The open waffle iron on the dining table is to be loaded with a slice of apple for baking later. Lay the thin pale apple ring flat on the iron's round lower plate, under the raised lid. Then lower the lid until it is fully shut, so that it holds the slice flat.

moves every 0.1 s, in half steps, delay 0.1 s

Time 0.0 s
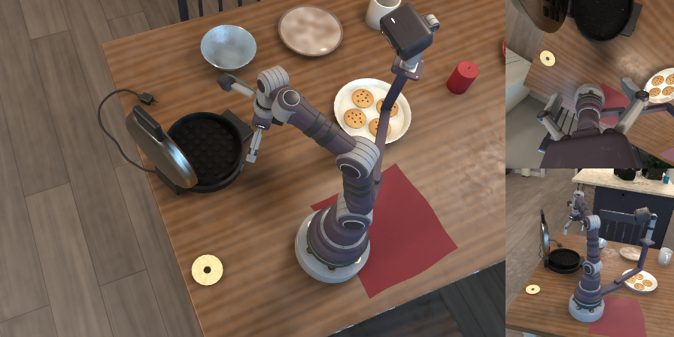C563 R515720377494600501527501596092e553686350

hold
R491510500504496500500
R475526502512490499500
R463544499520480500500
R456560495526474501500
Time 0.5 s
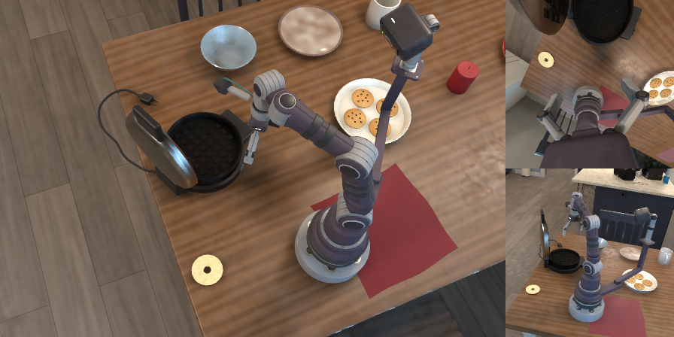C563 R513722377494600504524497597092e553686350

R456570486529468504500
R459574475525462512500
R467578461518460519500
R474580446506458525500
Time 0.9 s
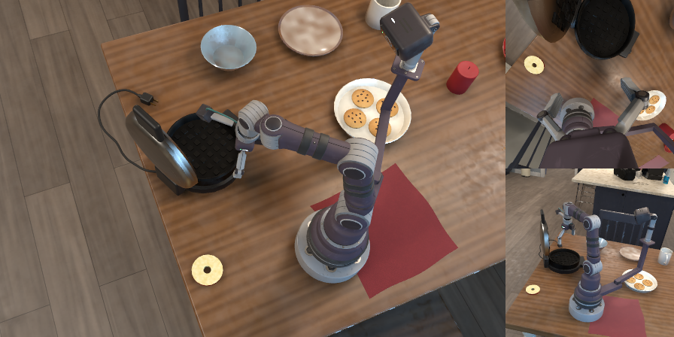C563 R506734375490598518506483598092e553686349

R481580436492460527500
R485580432481462527500
R488576431473464525500
R489572433469466525500
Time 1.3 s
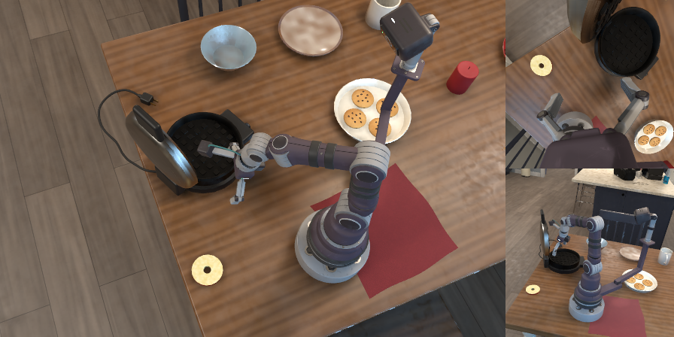C563 R502747366473596511486484598092e558685348

R488568435467466524500
R484564438467468524500
R484564440469468525500
R480564442472468527500
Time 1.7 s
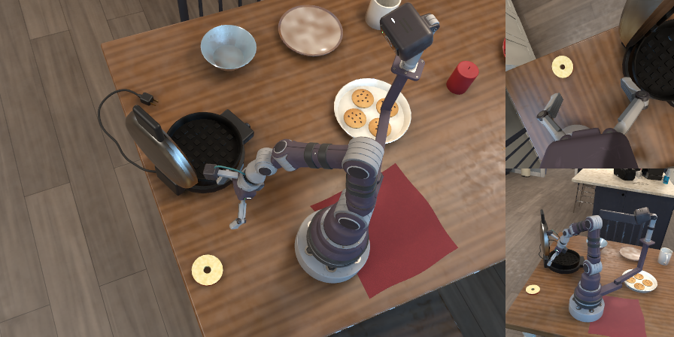C563 R500758355460591489469498595092e555686349

R479566444473466530500
R480568442477466531500
R483572437479466532500
R487574432481468533500
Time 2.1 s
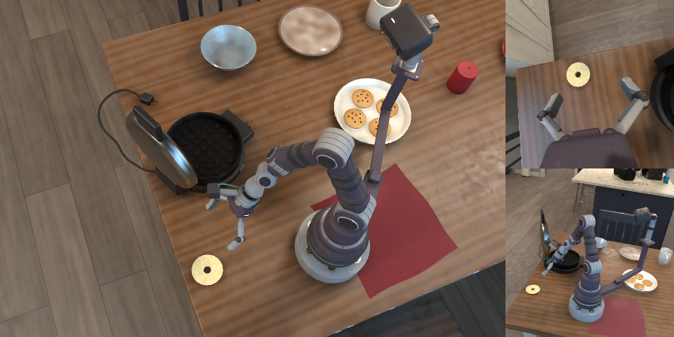C563 R497769346450581467451505587092e544690356

R490570436483472532500
R494564447488478530500
R497546463494484523500
R499528482
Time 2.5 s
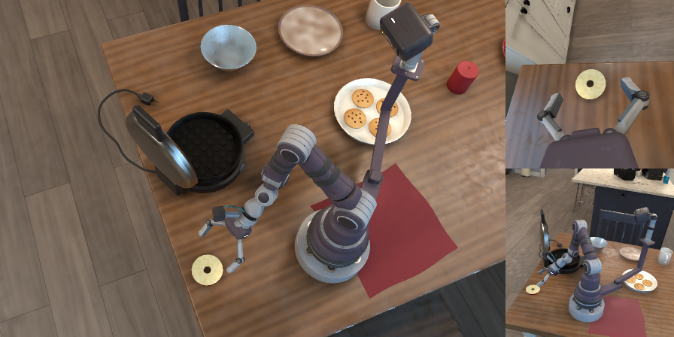C563 R495780336444568453437502578092e531702364

hold
hold
R500502500499500502500
hold
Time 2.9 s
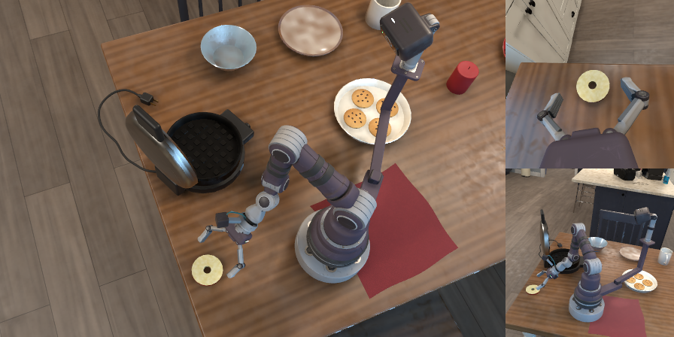C563 R495783334442565451435500576092e528708367

hold
hold
R492518494
R485538489500500500493e474536490
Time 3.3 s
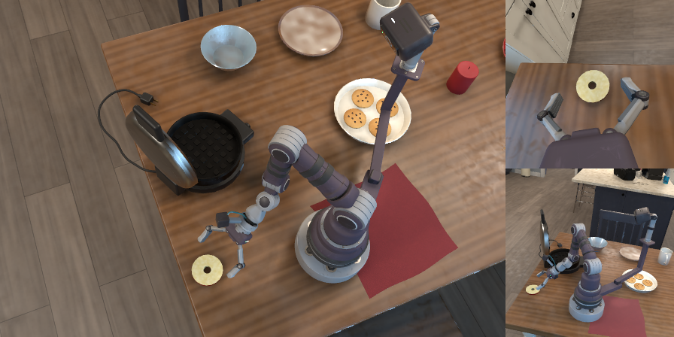C563 R495783335442565451435500576092e528709367

R483550485
R485548484
R488538488
R491528491
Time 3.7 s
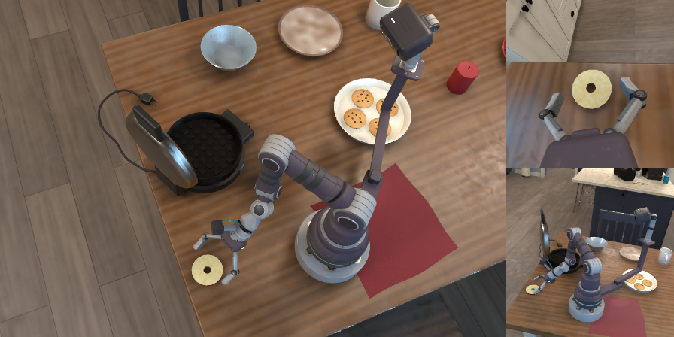C563 R492790332442564451435500576086e523715366

hold
hold
hold
R500500500500500500481
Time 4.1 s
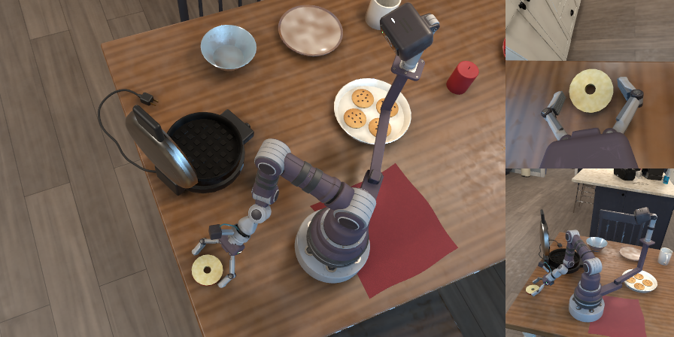C563 R491793331442565451435500576085e522719366

hold
hold
hold
R500502500
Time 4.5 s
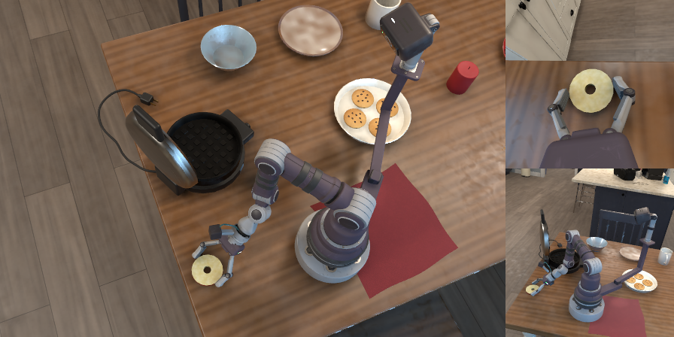C563 R491793331442565451435500576071e522719366

hold
hold
hold
R500484509500504500500
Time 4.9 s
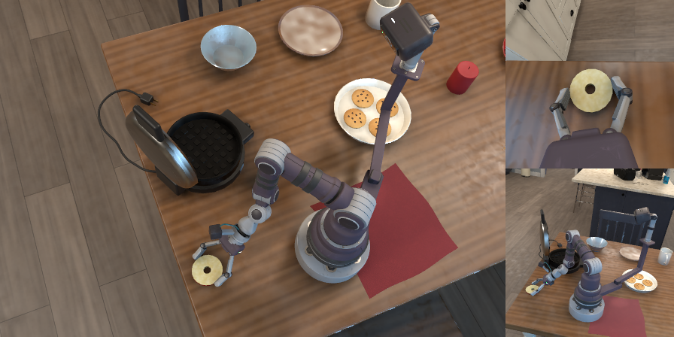C563 R491793331442564451435500576068e522719366

R503466523498510499500
R508448554498516499500
R514438585500522500500
R518438609500524500500
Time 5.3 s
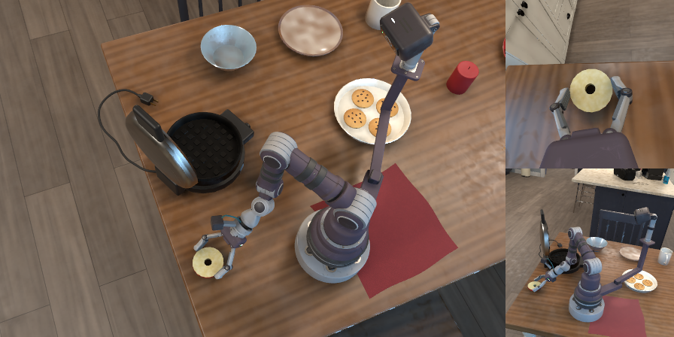C563 R492787337439564454440500580068e524714367

R517442622499526502500
R513448629499528502500
R509454634500530500500
R499460636502530501500
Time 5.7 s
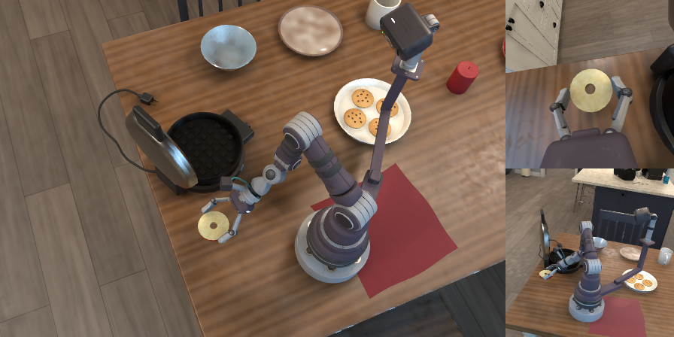C563 R494778356433564463452500588068e534705373

R489466638503530499500
R480472638501530498500
R473476640501530498500
R467484639501530498500
